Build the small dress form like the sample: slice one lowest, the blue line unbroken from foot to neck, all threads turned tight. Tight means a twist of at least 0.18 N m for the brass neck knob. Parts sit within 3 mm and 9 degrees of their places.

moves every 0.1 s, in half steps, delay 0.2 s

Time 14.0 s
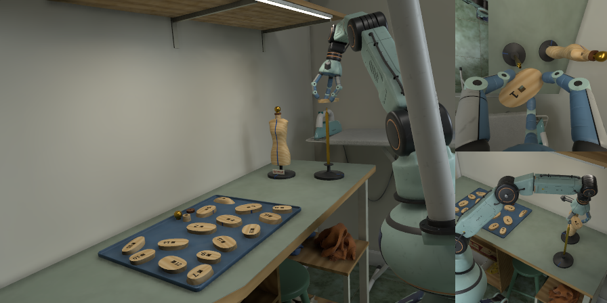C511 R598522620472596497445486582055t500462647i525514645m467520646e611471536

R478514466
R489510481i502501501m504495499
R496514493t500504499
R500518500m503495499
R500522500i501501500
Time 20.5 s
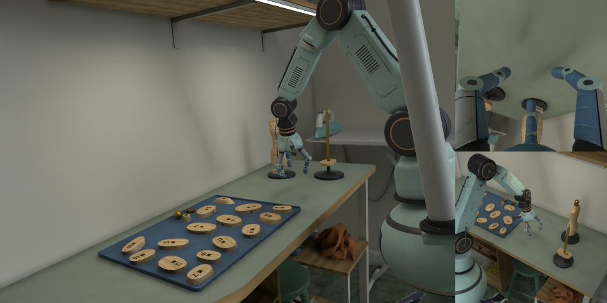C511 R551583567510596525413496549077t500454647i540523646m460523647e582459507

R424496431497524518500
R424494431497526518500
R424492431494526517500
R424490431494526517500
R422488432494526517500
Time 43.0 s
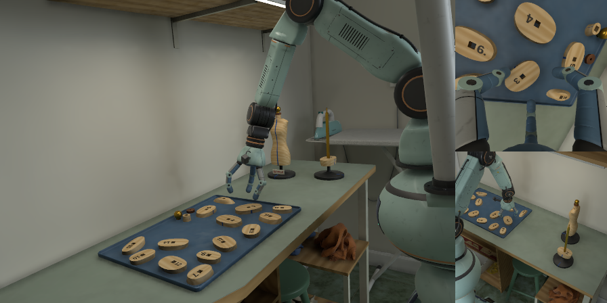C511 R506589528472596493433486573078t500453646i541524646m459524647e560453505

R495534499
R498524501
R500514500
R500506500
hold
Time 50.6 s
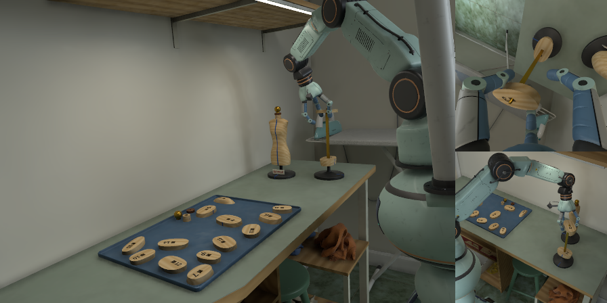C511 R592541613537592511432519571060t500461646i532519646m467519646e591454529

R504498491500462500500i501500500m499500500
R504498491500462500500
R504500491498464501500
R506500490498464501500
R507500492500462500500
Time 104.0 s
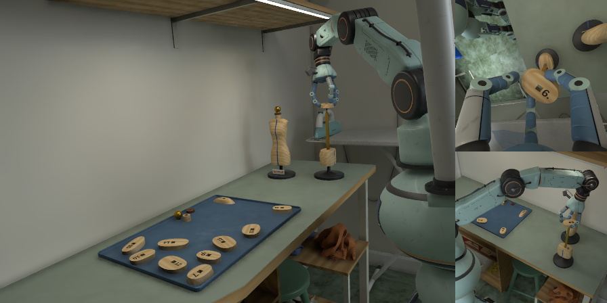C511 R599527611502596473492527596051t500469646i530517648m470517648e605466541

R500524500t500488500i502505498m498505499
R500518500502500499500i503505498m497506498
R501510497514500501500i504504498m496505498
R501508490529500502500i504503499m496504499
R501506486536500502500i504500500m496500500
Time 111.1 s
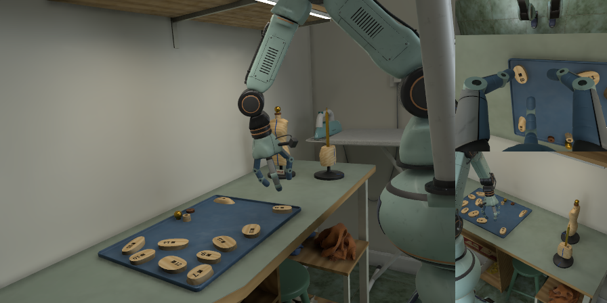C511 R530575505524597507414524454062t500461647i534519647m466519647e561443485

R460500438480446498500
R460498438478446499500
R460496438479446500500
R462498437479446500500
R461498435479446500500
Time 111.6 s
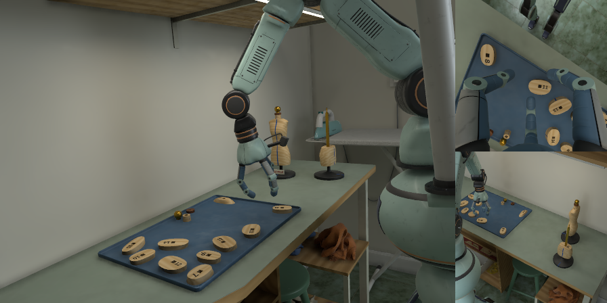C511 R519575487524597502450514414062t500461647i534519647m466519647e556445478

R457498433480446502500
R457498433480446502500
R457500433479446503500
R458500430479446503500
R455500429480446505500
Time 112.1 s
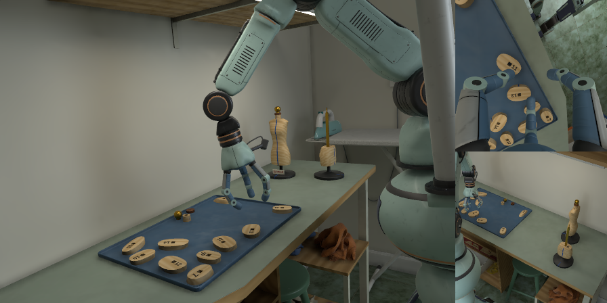C511 R508574468524597497501496400062t500461647i534519647m466519647e551449471

R454504427480446505500
R452506424480446505500
R451510422481446506500
R450516420481448506500
R454526423481452506500
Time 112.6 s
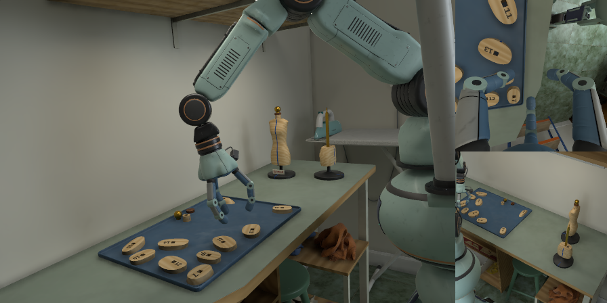C511 R495574448525596491551479416062t500461647i534519647m466519647e544456462

R459534432483456507500
R471532454488468507500
R484524477493482504500
R492512491497492502500
R499506498
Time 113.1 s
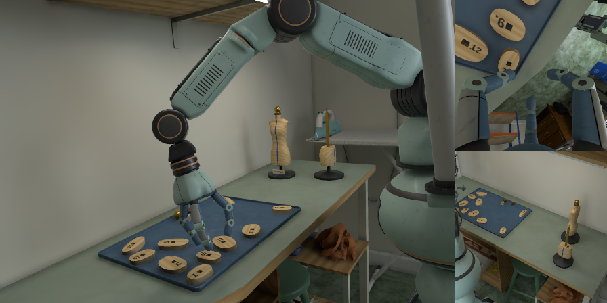C511 R484581429524596487582473449062t500461647i534519647m466519647e536468453

hold
hold
R494500501500498500500
R487502501501494502500
R484504500507486505500
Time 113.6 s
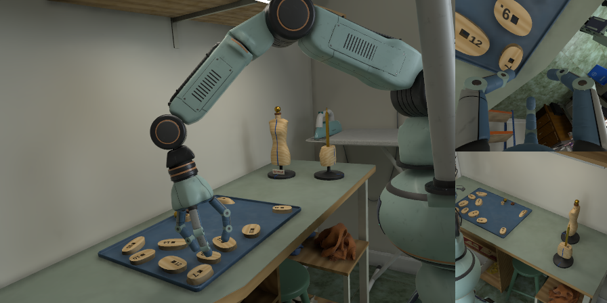C511 R483583428524596487584472453062t500461647i534519647m466519647e535470452

R486502499510478506500
R486500496513472506500
R487500498513470506500
R487500498515470505500
R489502497515470505500
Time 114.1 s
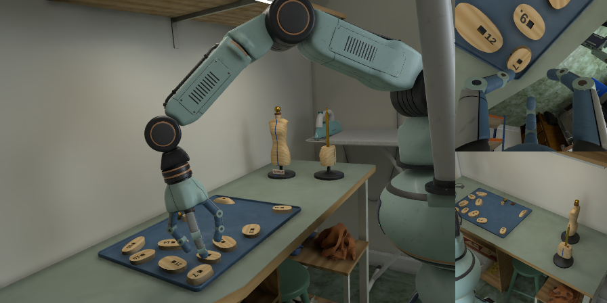C511 R479584428522598497591479465062t500461647i534519647m466519647e534472448

R489504497515470503500
R488504500515470503500
R488506500514472501500
R492506498512476500500
R495506499509484500500
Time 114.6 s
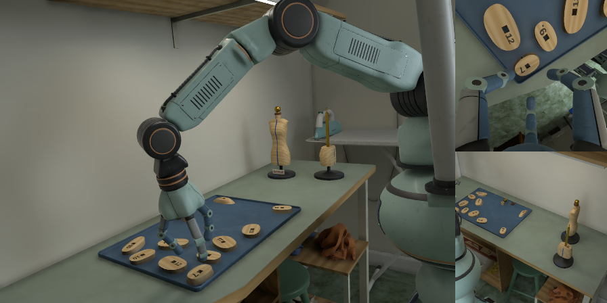C511 R476584428516597516598486490062t500461647i534519647m466519647e534475442

R496504500507490500500
hold
hold
hold
R512526521500514500500
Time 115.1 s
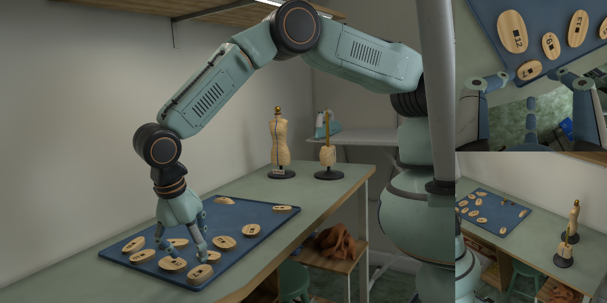C511 R474585428513596526599486503062t500461647i534519647m466519647e533478439

R525548539500526500500
R521550536500520500500
R513540523
R506528510
R501516502
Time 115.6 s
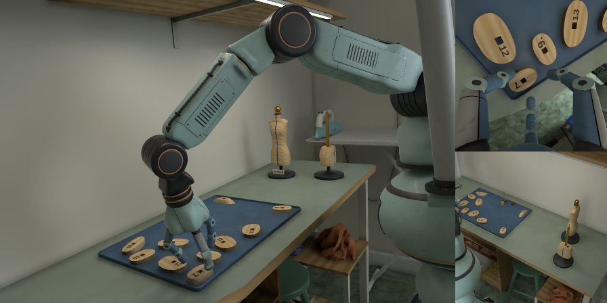C511 R477593434516596524599486491062t500461647i534519647m466519647e532480442

R497510502
R493508504
R491508505
R493508504
R497508502
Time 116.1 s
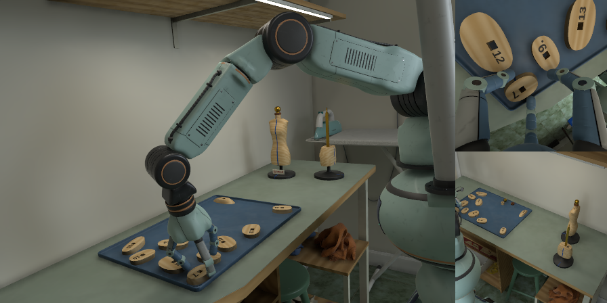C511 R477598436516596524598486490061t500461647i534519647m468519647e530483443

R500506500m498501500
R501504502500500500500
hold
R502502499m497502500
Rt500505500i495498500m503498501
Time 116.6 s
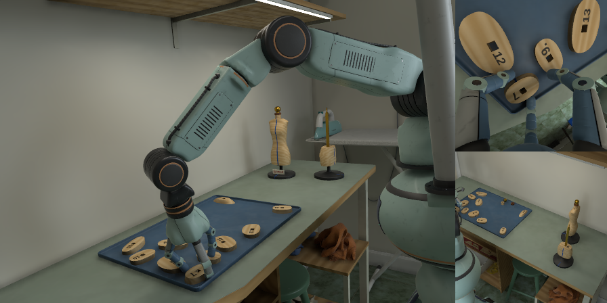C511 R476599436516596523598486490060t500461646i534519647m468518646e530484443

Rt500506500
Rt500505500i495497500m504498501
R500502500t500505500i495497500m505498500
Rt500502500i499499500m502499500
Rt500504499i495497498m506497498
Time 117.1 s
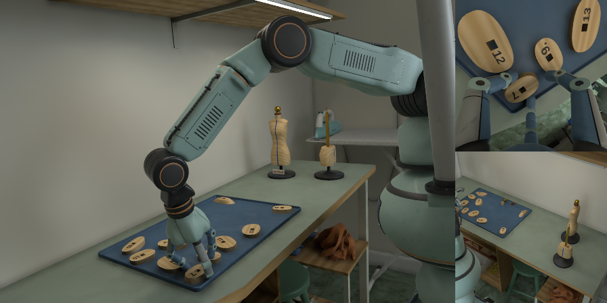C511 R477599436516596523598486490051t500466647i529517647m470517647e530484443

Rt500504499i495497498m507496498
Rt500505499i495497498m507495498
hold
Ri498499500m504494499
hold
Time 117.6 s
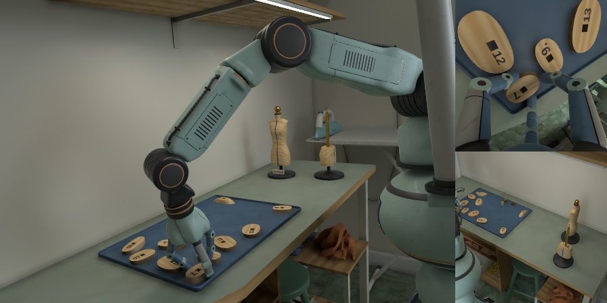C511 R477599436516596523598486490043t500469646i523513645m474517646e530484443

R500498500
R500486500
R500470504
R499456531498504501500
R498450561499512503500
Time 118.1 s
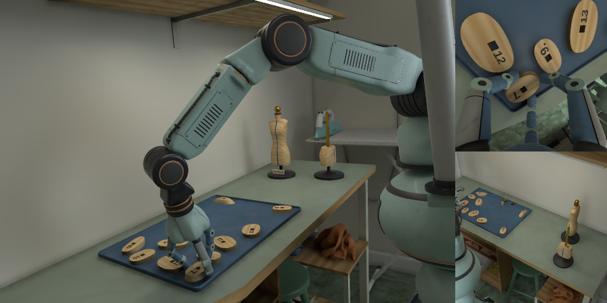C511 R477597436516596524599486490042t500469647i521512645m473517647e530483443

R499460588499522505500
R501478603500530507500m503493498
R502490612498534508500
R503496614498536508500
R505498610500536507500
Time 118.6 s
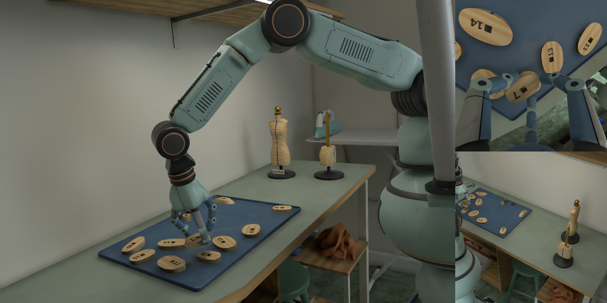C511 R476588457516597519596490472042t500468647i521512645m473516647e533473455

R507498609500536507500
R508500606498538508500
R510502607498538508500
R512502606499536505500
R513500603499536505500
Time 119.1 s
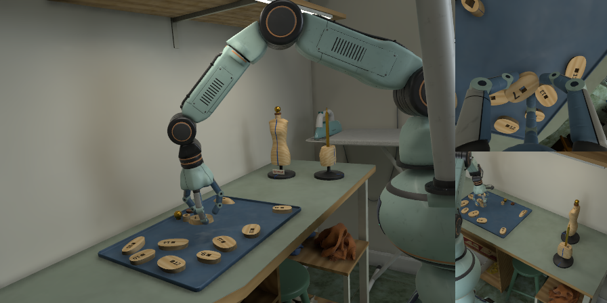C511 R478588487514598511580496441043t500468647i521512645m472516647e535470473

R515500599497538506500
R519500602496538505500
R524500602498538504500
R527500600499538503500
R532498601498538504500
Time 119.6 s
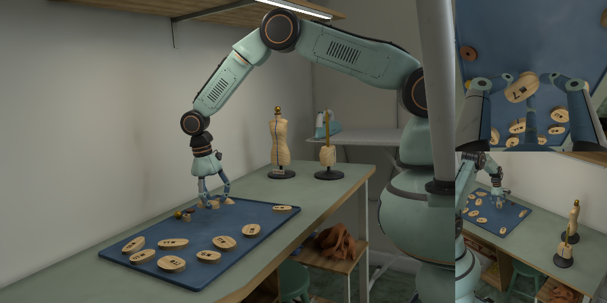C511 R482588516511599503554497416043t500468647i521512645m472516647e539471490

R536496599497536502500
R543492600497538502500
R550490596497538502500
R556488595496536500500
R561484592496536498500
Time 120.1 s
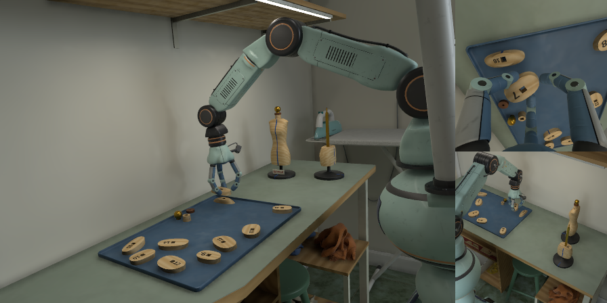C511 R492587544509600496521495402043t500468647i521512645m472516647e545473507

R567480586496536498500
R571476579497534499500
R575472575496534498500
R578468573496534498500
R580462567496532498500
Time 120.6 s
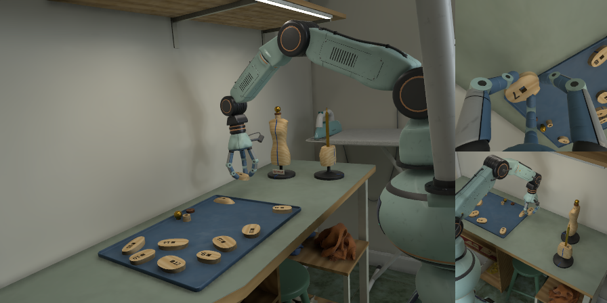C511 R510581567507599489486490401043t500468647i521512645m472516647e556473520

R582458559495530496500
R582452555495528496500
R583448552495528496500
R582442547495528496500
R581438546495526496500
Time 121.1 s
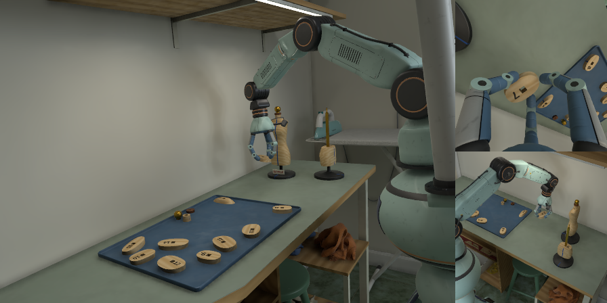C511 R533569585506598483458487410043t500468647i521512645m472516647e569469529

R578434543495524496500
R576432540495524496500
R575428535495522496500
R575428535497520495500
R577428534497520495500
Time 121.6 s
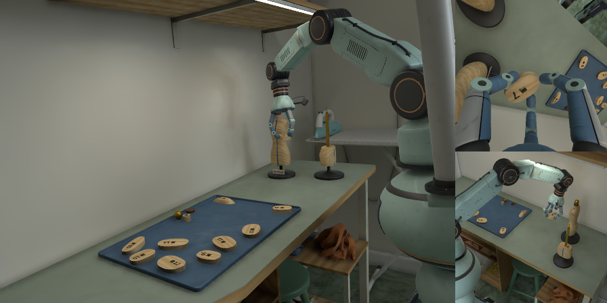C511 R555551597504597477437485424043t500468647i521512645m472516647e582465533

R577428534495520496500
R577430534495518496500
R580434535497516495500
R577446534497514495500
R572460533496512498500
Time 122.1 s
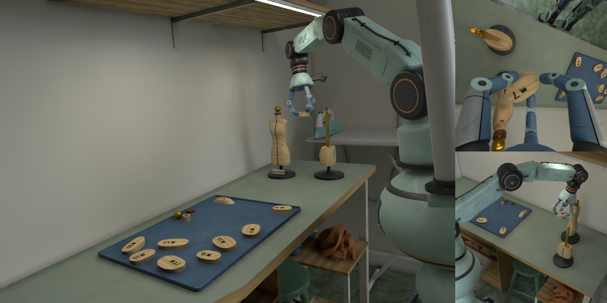C511 R576531606503596474423485438043t500468647i521512645m472516647e593465538

R553480525497508499500
R534494515499504498500
R515498505
hold
R498502501
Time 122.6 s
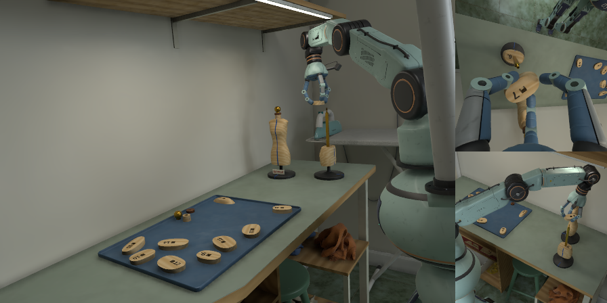C511 R591524613502596472418486445043t500468647i521512645m472516647e602473545

hold
R504500500500502500500
R523504492498504501500i501500500m503495499
R540508486497504499500i501501500m503496499
R536510486t500504499
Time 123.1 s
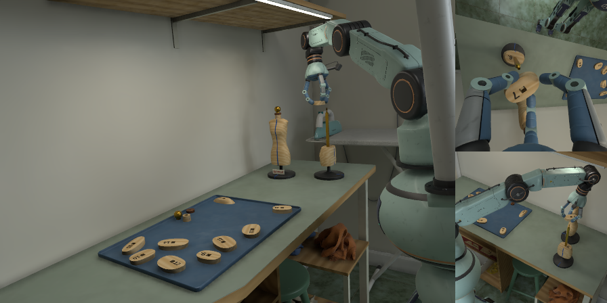C511 R592524613503596472418486445043t500468647i521512645m472516647e602474545

R519510494
R508512498500500500500t500503499i501500501
R502516499
R500522500i501500500
R500526500t500503499m502497499
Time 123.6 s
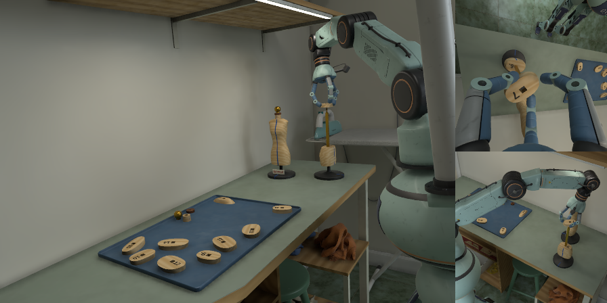C511 R599527610502596470417485447044t500468647i522513645m472516647e605468542

R500524500t500501500m501499500
R500518500503500501500t500499500i501501500m499501500
R500512496514500501500t500497500i503502500m497501500
R500508491529500502500t500495500i505503501m495502500
R499506487536500502500t500492500i509505501m493503500
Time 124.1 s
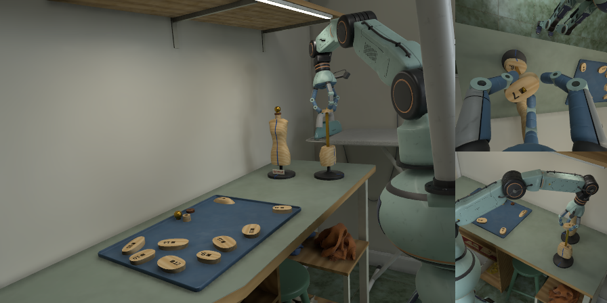C511 R599533610502596472417486446046t500467647i523513645m471517647e605468542

R502508487538500502500m496502500
R501510490536500502500t500498500
R500512491536498502500i503502501m500500499
R500516491536498502500
R501516490536500502500t500505500i496498500m505497500
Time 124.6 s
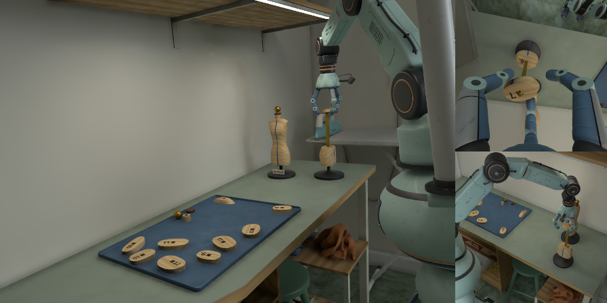C511 R599536608499600505417502444062t500460647i532518646m465520647e605447525

R501518490536500502500t500505500m504498500
R500518493533500502500t500505500i495497500m504498500
R500514496521500500500t500505500i496498500m505498500
R500506500507502500500t500503499i496498499m504498499
R495502503502516499500t500503500i499499500m503498500
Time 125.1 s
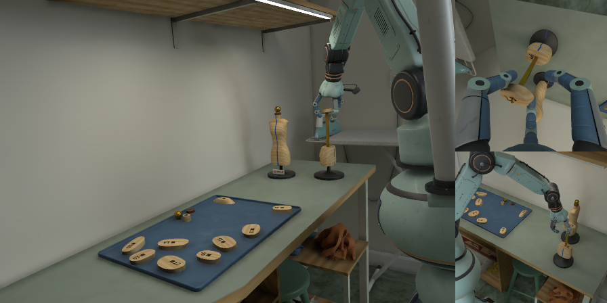C511 R599540607497593536417518447052t500466647i529517647m470518647e605436511

R491502500500530500500t500503499i496497499m503498499
R488500500500536500500t500499500i501500500m499500500
R489500501500538500500t500500501m500500501
R490500503499538498500t500499501
R490500503499538498500
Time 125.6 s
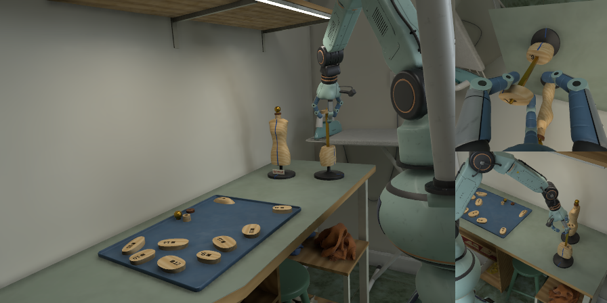C511 R597541607505593537407519467045t500469646i526515646m473515646e602436511

R490500503500538500500
R491500505500538500500
R491500505500538500500m500500499
R491502505502534499500
R495512503502520499500
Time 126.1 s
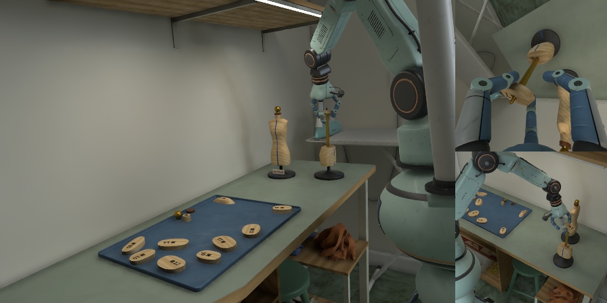C511 R595541608518593532402519502047t500469647i527515646m473516647e598439513

R500526500t500501499
R500550500
R500570500
R500580500
R500582500
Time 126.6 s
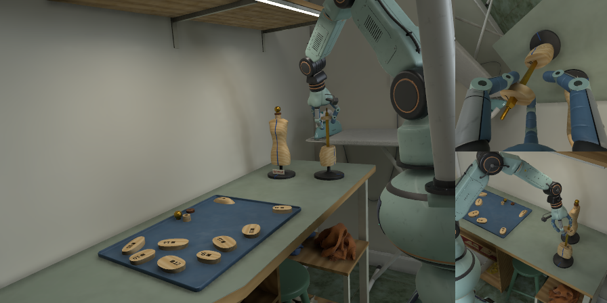C511 R594549608523593530403519515046t500469646i527515646m473516646e596443518

R499580498
R499576498t500493500i506504500m494503500
R500554500t500491500i507505500m492504500
R502530499
R502514499
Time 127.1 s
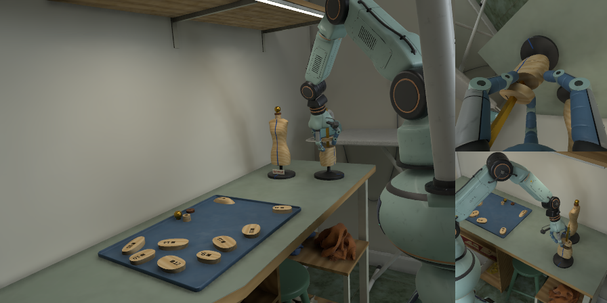C511 R594571608523593530403519514052t500466646i530517646m471517646e593452527

R500506500
Ri501500500
hold
hold
R496492493
R488484484
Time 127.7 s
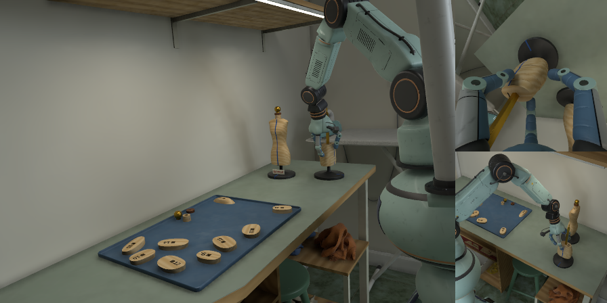C511 R594574608523593530403519514064t500460646i534520646m465520646e593454529

R478470469
R466460453497498499500
R453466430493484495500t500503500i496498500m504498500
R444482410487470489500i498499500m503499500
R442502399480458486500i496498500m504498500
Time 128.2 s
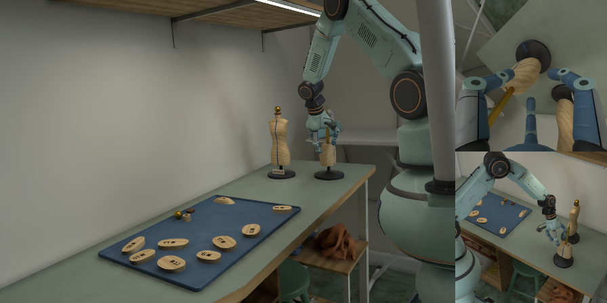C511 R589567602523593530403519514064t500460646i534520646m465520646e591448523

R444516398478452485500t500499500i500499500m500500501
R445524400476448486500t500500501
R447526403476448486500
R449518407474448487500t500501500
R450510409474448487500i500501500m501500499
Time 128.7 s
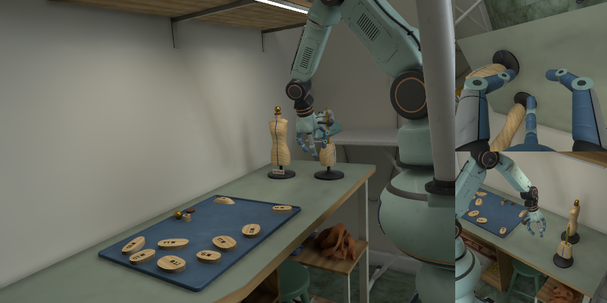C511 R574568575524594524409530472058t500462646i532518646m468519647e584442511

R451506410475448489500
R451506410474448492500
R450506413474446492500
R449506411474446492500
R452508412475448493500
